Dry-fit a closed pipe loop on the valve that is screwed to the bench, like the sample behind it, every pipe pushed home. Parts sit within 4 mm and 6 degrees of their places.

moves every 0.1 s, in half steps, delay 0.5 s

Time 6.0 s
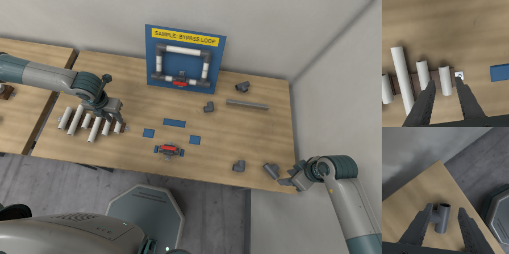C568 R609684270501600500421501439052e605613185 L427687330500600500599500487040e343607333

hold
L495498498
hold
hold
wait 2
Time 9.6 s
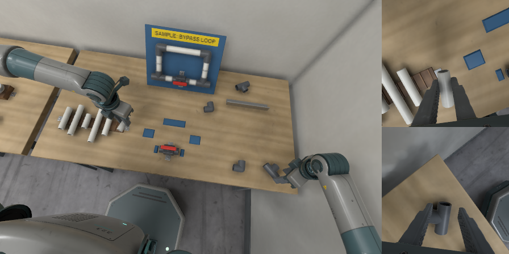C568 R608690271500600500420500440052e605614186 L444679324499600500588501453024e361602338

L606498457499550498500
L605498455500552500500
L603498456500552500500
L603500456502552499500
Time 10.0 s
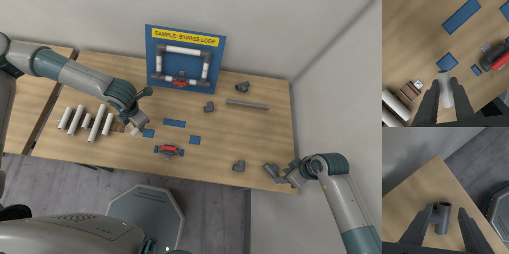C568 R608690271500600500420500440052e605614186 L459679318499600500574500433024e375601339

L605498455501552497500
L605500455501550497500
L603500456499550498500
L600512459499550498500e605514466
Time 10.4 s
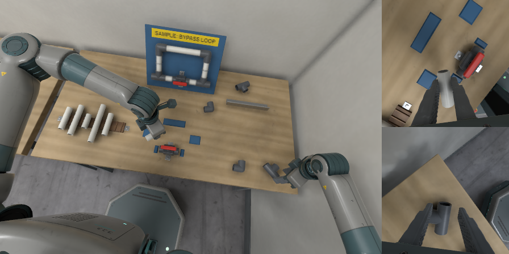C568 R608690271500600500420500440052e605614186 L478679310499600500549500413024e398602339

L594528461499550498500
L579548466501548497500
L559564473501544497500
L536572483501534497500
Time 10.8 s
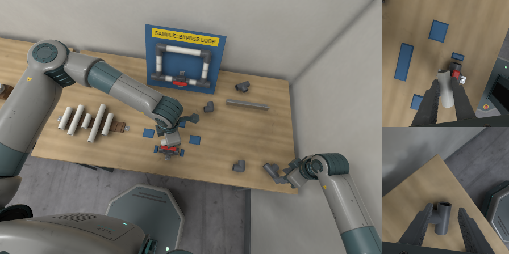C568 R608690271500600500420500440052e605614186 L493679304499600500527500404024e412603336

L520576491499522498500
L507568495500512500500
L501558497
L499540498
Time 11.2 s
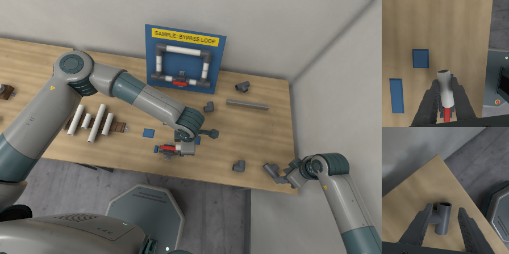C568 R608690271500600500420500440052e605614186 L507684299499600500500500400024e427606331

hold
L497510499
hold
hold
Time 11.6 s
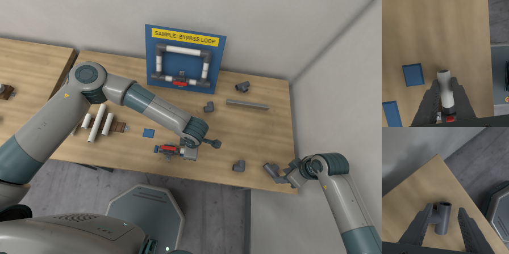C568 R608690271500600500420500440052e605614186 L511697297499600499487499401024e433616328

hold
hold
hold
R497496499 L497496499
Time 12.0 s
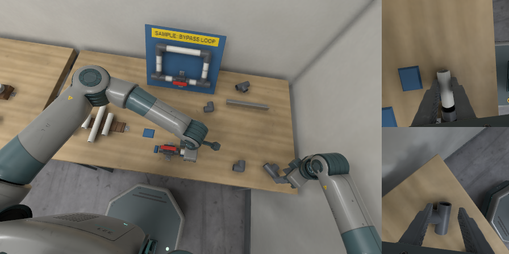C568 R608690271500600500420500440052e605614186 L511700297499600500487500401024e433618328

R497494499
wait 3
L495500498
R497500499 L491502499501500497500
R497508499 L485502499
R497518499 L481502500
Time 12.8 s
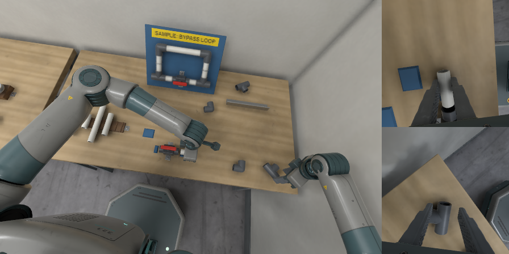C568 R608689271500600500420500440052e605614186 L511700297499600500487500401024e433617328

R497528499 L477500502
R499536498 L477500502
R499540498501500502500 L477498502
R499540498 L475498502
R497538499 L477498502
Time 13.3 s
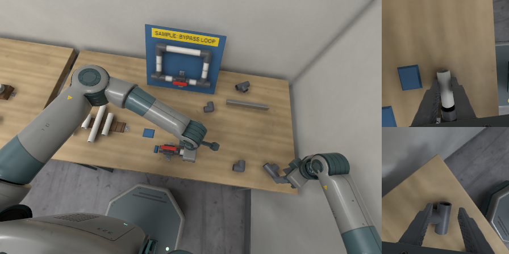C568 R608690271500600500420500440052e605614186 L510700297500600500487500401024e431618329

R497532499 L479498501
R500522500 L485498501
L489498499
hold
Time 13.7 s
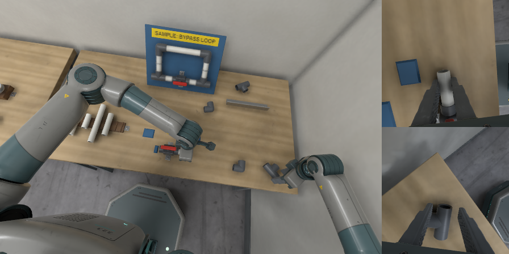C568 R608696271500600500420500440052e605615187 L507701298500600500487500401024e429617330

R497498499
hold
R495496498500500500460 L495498498500500500512
R497496499500500500460
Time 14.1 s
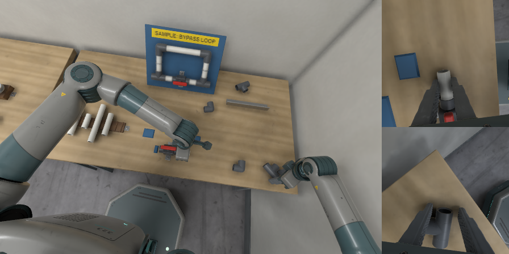C568 R608701271499600500420499440052e605615188 L504700298500600500487500401024e427617331

R497496499500500500460
R499498498500500500490
R499490498500500500490 L499492498
R497478499500500500490 L497480499
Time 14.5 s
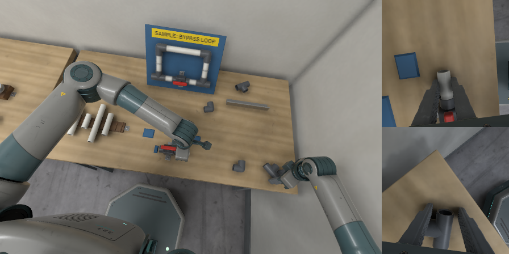C568 R608702271499600500420500440052e606615188 L504700298501600500487500401024e426617331

R490454501499498498500 L496456499
R477428506499492498500 L492426501500496500500
R450418513500484500500 L475406507500486500500
R413426524500474500500 L446402515500472500500
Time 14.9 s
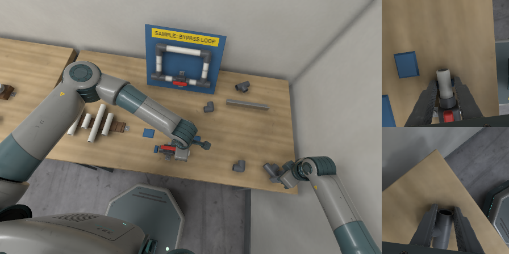C568 R608702271499600500420499440032e605615188 L503700298501600500487500401036e426617331

R384448532500466500500 L416418525500460500500
R364468536500462500500 L389444534500454500500
R357482539500460500500 L374470539500450500504
R355492540498460501500 L370490541500450500500e374486527
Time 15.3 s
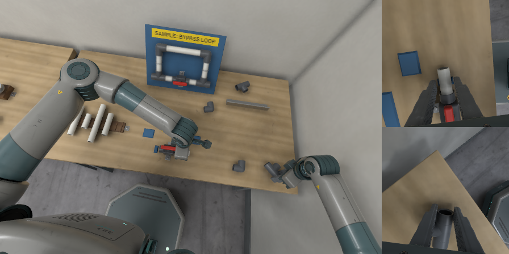C568 R607696271500600500421500439032e605614187 L503695298501600500487500401036e426614332

R353496540499460503500 L368500540500450500500e369490520
R353498540499460503500e502514616 L368506540499450503500
R355498540501460502500e495516620 L366508540499450503500
R355496540500458500500e489514633 L366508540499448503500
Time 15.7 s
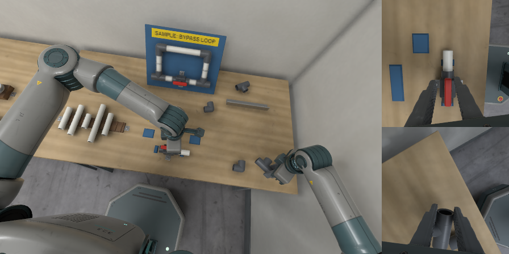C568 R589687277500600500433500425032e607616195 L490681302501600501508500400036e409604337

R355498540500458500500e480518643 L366508540500450500500
R357502539500460500500e474518645 L366508540500450500500
R368512535501462502500 L366508540500450500500
R386528531501466502500 L365508538501448502500
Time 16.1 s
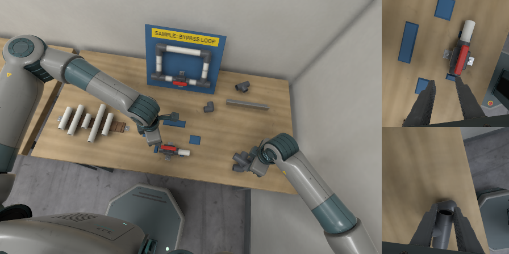C568 R567687284500600499451499413032e607619212 L470681309501600501535500406040e388603340

R412546522501474502500 L368508540501448502500
R443560513501484502500 L367508538501450502500
R468564507 L368510540498450501500
R486556503 L366510540498450501500e362510438
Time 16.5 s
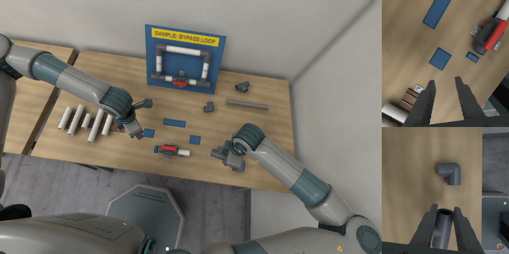C568 R544687291500600499472499404032e604621235 L449683316501600501560500420040e365604338

R494540500 L366508540501450502500
R497522499 L366508540501450502500
R499510498 L371508538501450502500
L377508536501452502500
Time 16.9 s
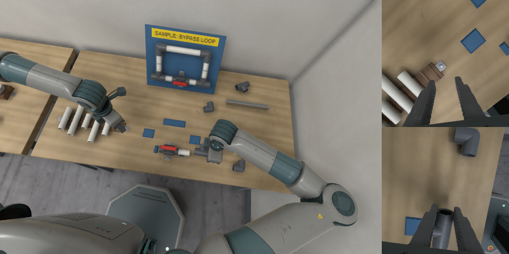C568 R531694294500600499485499401032e600627246 L428684323501600501579500439040e342606332

L396506530501460502500
L421504523501470502500
L450502513500482500500
Le484494484
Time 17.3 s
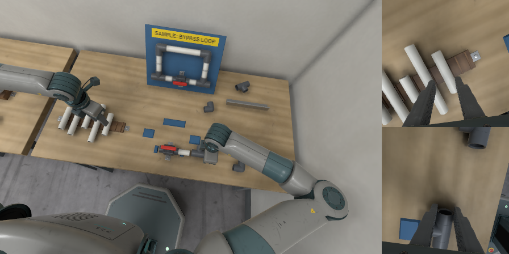C568 R530701295499600500486499401032e599630246 L408686330500600500593500463040e321607321

hold
hold
hold
hold
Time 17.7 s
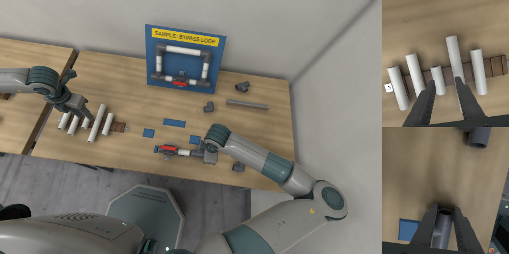C568 R530701295499600500486500401032e599630246 L393687334500600500598500482040e311609313

hold
hold
L502498499
R501498497
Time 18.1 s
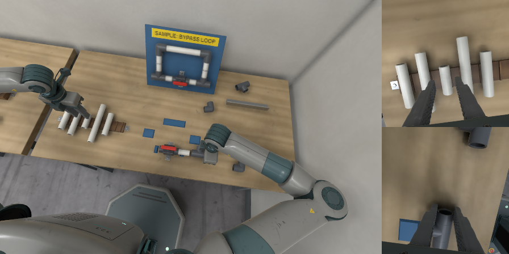C568 R530701295499600500486499401032e599630246 L390687335500600500599500486040e309608311

hold
L501500497
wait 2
R497502497
R492504496500498500500
R486504496
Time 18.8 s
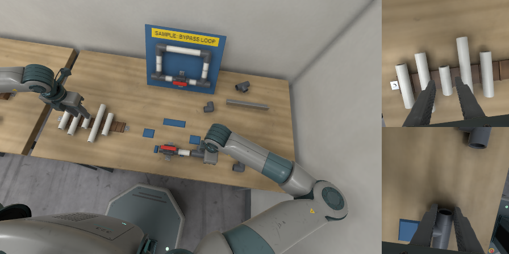C568 R530701295499600500486500401032e599630246 L390687335500600500599500486040e309608311

R482502498502498499500
R479500501 L499508498
R479500501 L499518498
R477500502 L499530498500498500500
R479500501 L501538497
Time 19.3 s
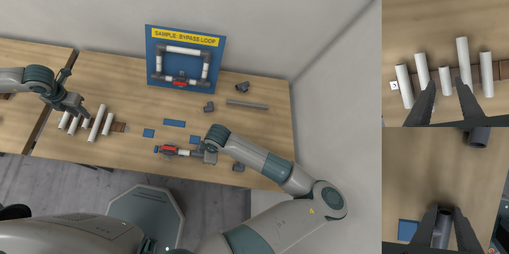C568 R529701295499600500487499401032e599630246 L390687335500600500599500486040e309608311

R479500501 L501540497
R481498500 L499542498
R486498503 L499540498
L499534498
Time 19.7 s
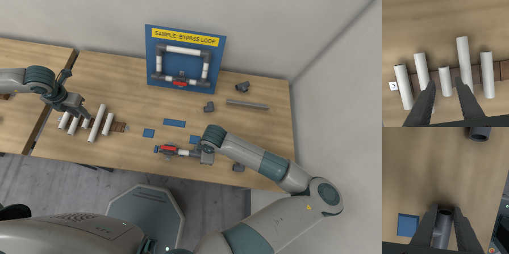C568 R526702295500600500487500401032e598631248 L390689335500600500599500486040e309609311

L501522496
R496500501502500499500
hold
hold
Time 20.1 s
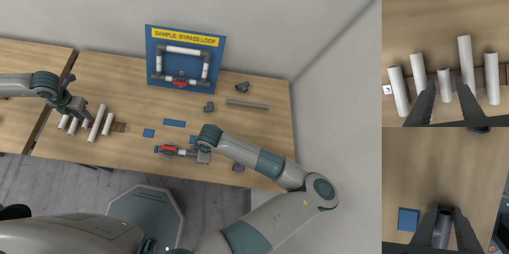C568 R523702295500600500487500401032e597632252 L390696335500600500599500487040e310612312

R496498501500500500500 L497500499
R496500499500500500512 L497500499500500500460
hold
hold
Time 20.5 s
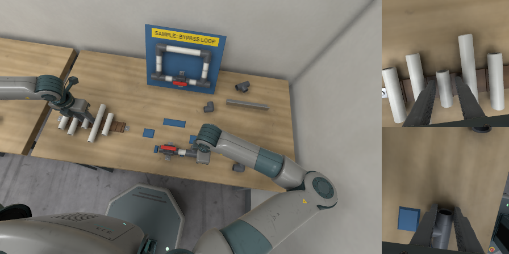C568 R523702295500600500488500401032e596632253 L390699335500600500599500487040e310614312

R499498498
R501496497 L499496498
R502486499 L501486497
R502472499 L503472497
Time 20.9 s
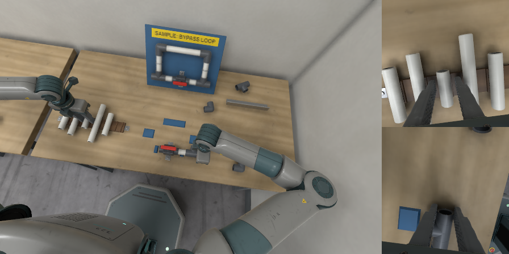C568 R523702296500600500488500401044e596632253 L390700335500600500599500487024e310615312

R505444507500502500500e504466505 L513450494500494500500
R514424516501506502500 L528434488500486500500
R534424543501516504500 L546436480500474500500
R557440571501526508500 L562450472500462500500
R573462595502534512500 L575468466500454500500
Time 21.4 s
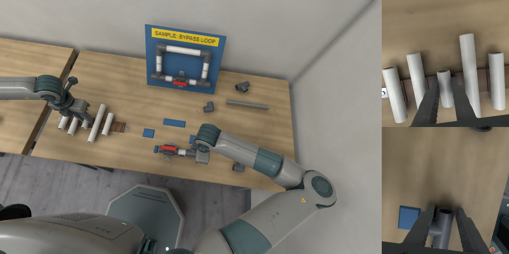C568 R523701296500600500488500401044e596632253 L390699335500600500599500487024e310614312

R582480607503538514508 L581480466500452500500e569484552
R585492612504540511500 L582488463500450500500e573484553
R586500614506542511500 L582492463500450500500
R586502614508542510500 L580496462500450500500
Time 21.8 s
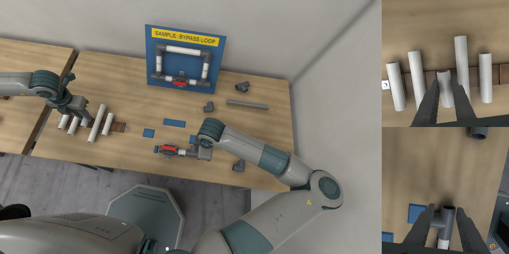C568 R526691300499600501483501401044e597625252 L394690333500600500600500496024e314610315

R586504614508542510500e491504518 L581496464499450498500
R587504616510542509500e489502523 L582498463499450498500
R587504616510542509500 L582498463499448498500
R587504616511542509500 L582500461500448500500
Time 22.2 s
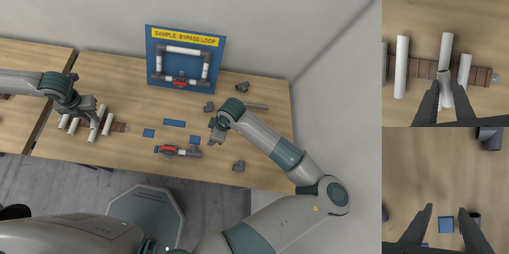C568 R537687314493600502466499406052e598624250 L406687329499600500598501518024e322608321

R587504616511542507500 L582500461500448500500
R587504618511540507500 L582498463499450498500
R587504618511540507500 L582498463499450498500
R587504618513542506500 L581498464499450498500e593500525
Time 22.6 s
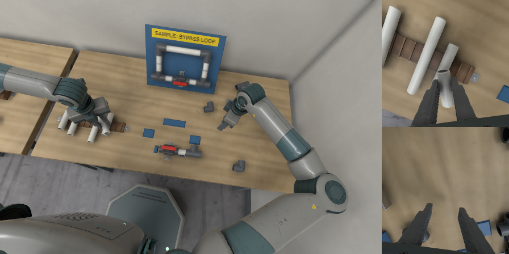C568 R552688335487599508443499418052e597625253 L420686322499600500588501547024e339607331

R587504616512542504500 L580498462500450500500e601498522
R583502611512540504500 L580498462502450499500e600498518
R575502599511536502500 L580500462502448499500e596500515
R557502578509528501500 L581504464499448498500
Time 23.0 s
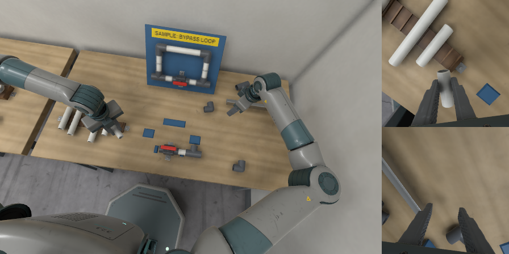C568 R566689353485598515426499432052e593626260 L433686317499600500571501570024e354607336

R539500556508520499500 L581508464499450498500
R522498533 L575518466499452498500
R510496516504506499500 L565530469499456498500
L547546477501468497500
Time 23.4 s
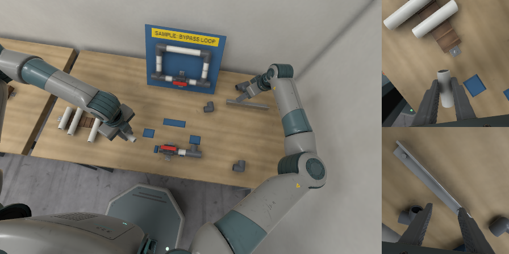C568 R581690371485596524413499450052e586627271 L446686311499600500550501587024e370607339

R498496501 L528558484
L514556491502492499500
L504548494
L501530497
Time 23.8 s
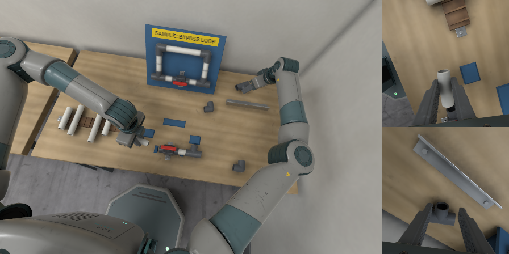C568 R587690380487595529409500460052e582627276 L459688306499600499524501597024e385609340

hold
hold
L497500499
hold
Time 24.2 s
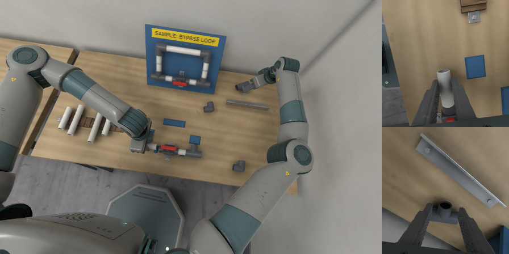C568 R588690381487595529408500460052e582627276 L464697303500600500513500599024e390616340

hold
hold
hold
R495496498 L496498499
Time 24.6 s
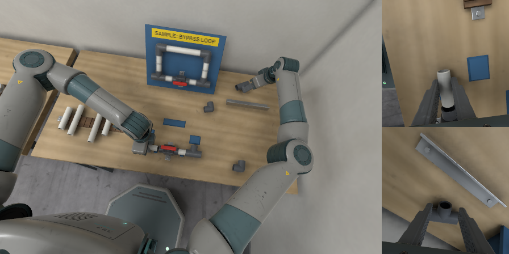C568 R588690381487595529408500460052e582627276 L464700303499600500513500599024e390617340

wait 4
L501500497
L506502498
R496504501 L511504496
R495514504 L515502495499500498500
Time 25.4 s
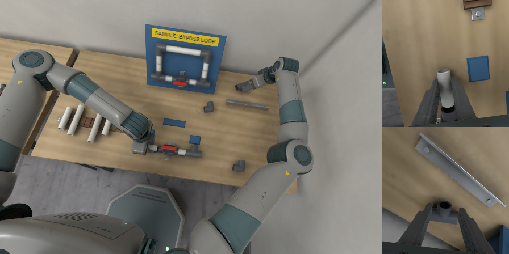C568 R587690381487595529408500460052e582627276 L464700303499600500513500599024e390617340

R494526506 L518500496
R494532508 L518498496
R493536511 L518498496
R493538511 L520498495
R493534511 L520500495
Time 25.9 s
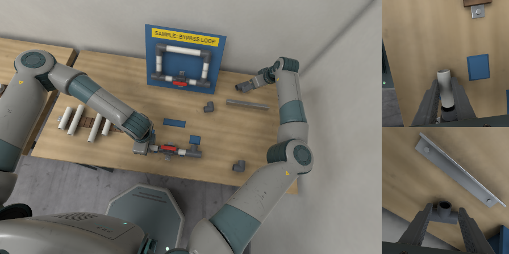C568 R587690381487595529408500460052e582627276 L465701303499600500513500599024e391618340

R494530508 L518500496
R495518504502500499500
R496508501
hold
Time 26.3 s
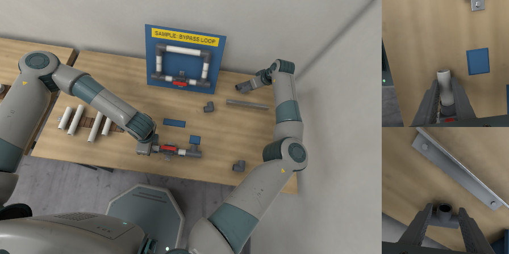C568 R587697383487595529408500460052e579630279 L469701303500600500513500599024e394618340

hold
hold
R497498497500500500460 L499498498500500500512
R497498497500500500460 Le502498499
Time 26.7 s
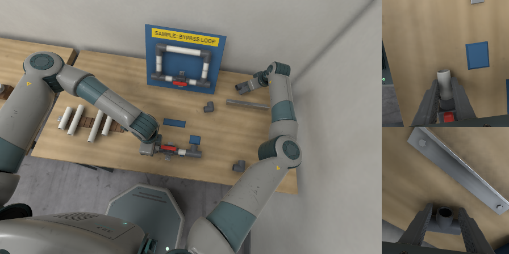C568 R586701384487595530408500460052e577632280 L471701302500600500513500599024e396618340

R497498497500500500460
R497496497500500500490
R497490497500500500490 L497492499
R497478499500500500490 L497480499
R492454494500496500500 L492458501500502500500
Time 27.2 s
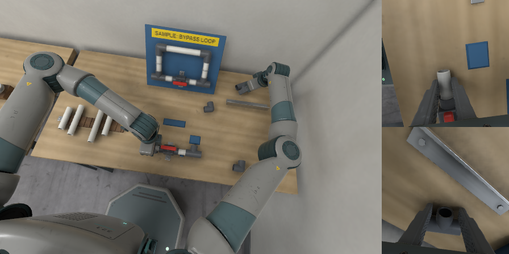C568 R586701384487595530408500460048e577632280 L471701302500600500513500599036e396618340

R481428488500490500500 L480432503500504500500
R461420478500478500500 L457424511500514500500
R438428467500466500500 L428434519499528498500
R418448459500456500500 L404456527500540500500e389464503
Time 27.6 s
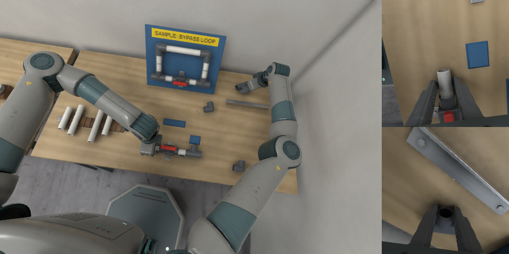C568 R586701384487595530408500460032e577632280 L471701302500600500513500599036e397618340

R409466451500452500500e521496480 L388474532500546500500
R402480449501448502500 L383486534500548500504
R404486449499448503500 L380494533498550501500
R401492447499448503500 L378498534500550500500
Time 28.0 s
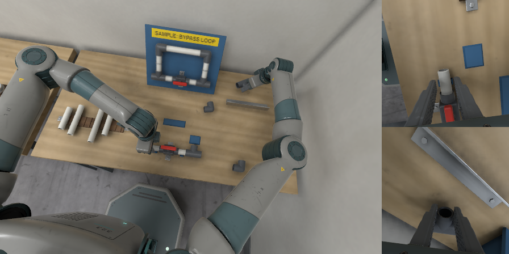C568 R583691383485595529411500454032e581627278 L468691303500600500517500599036e390610340

R403496447498448501500 L378500534501550502500
R403496447500448500500 L379500536501550502500
R403498445500448500500 L379500536501552502500e364500456
R403498445501448502500 L378500534501552502500e366498449
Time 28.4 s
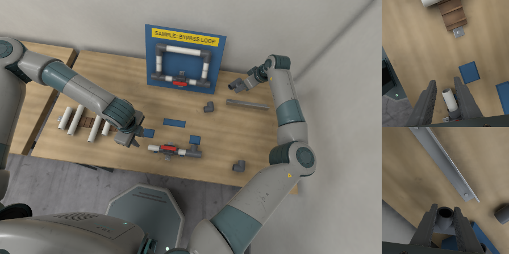C568 R569686376479595525426501433032e584626273 L451687309501600500541500591040e370607339

R403498445499448503500 L378500534500552500500e369496440
R403496447498448501500 L380500533500550500500e373500434
R405498446498448501500 L380500533500550500500
R405496446500448500500 L380500533501550502500
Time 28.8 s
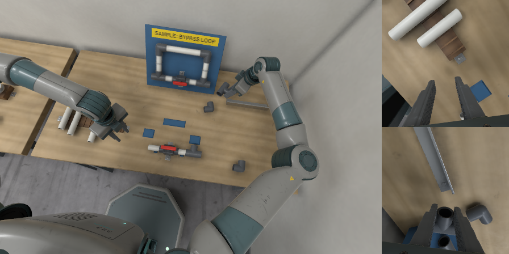C568 R556686369474595518445501417032e585627272 L435687314501600500561500579040e353608336

R407498445500448500500 L378500534501552502500
R407498445501448502500 L378500534501552502500
R407498445498448501500 L379500536501552502500
R407498445498448501500 L381500535501550502500e414504416
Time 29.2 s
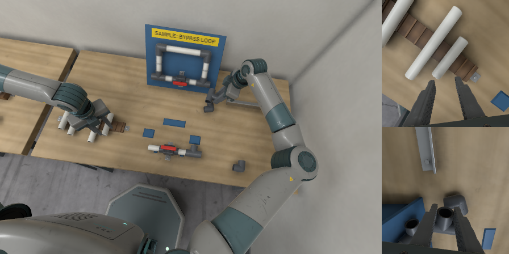C568 R539686360469595509474501404032e585629273 L413687321501600499583500556040e327608324

R408498447498448501500 L381500535501550502500e422504417
R410498447498448501500 L385498534500550500500e435504421
R410498447501450502500 L392500529500548500500e443510427
R410498447501448502500 L409500523501540502500e456508441
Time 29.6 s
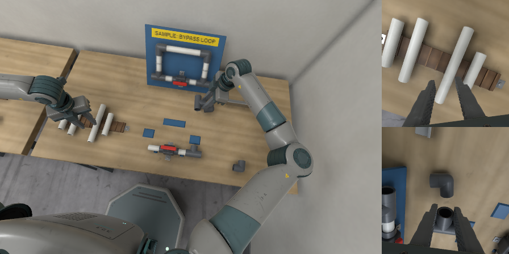C568 R526686353468595501498501400032e583630275 L397687326500600499594500534040e313609314

R411498446500448500500 L430500518503530501500e470502455
R411498446498448501500 L455498511503520501500e485502476
R411496446498448501500
R412496448498450501500
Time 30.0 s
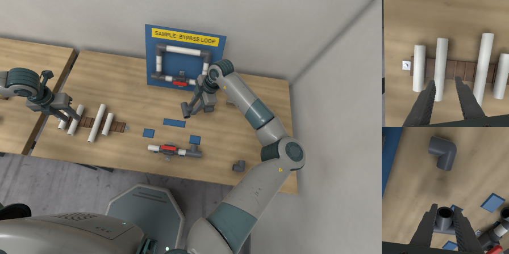C568 R509686344469595490530500405032e577630281 L376687332500600499600500504040e297610297

R412498448501450502500
R412498448501450502500
R411498446501448502500
R414498447500448500500
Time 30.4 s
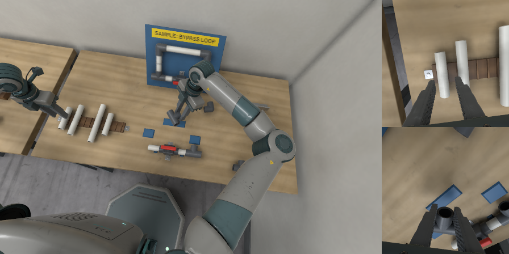C568 R495686336473595482555500417032e570631287 L365688335500600500599500488040e293611291

R414498447500448500500
R415500449500448500500
R415504449498448501500
R420514452498450501500
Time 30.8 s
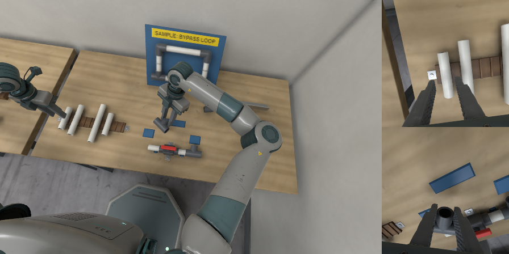C568 R482686329478595476574500432032e564632293 L364688336500600500599500487040e292611291

R425530456500454500500
R441544465501464502500e434522523
R462558475501476502500
R480560486501486502500
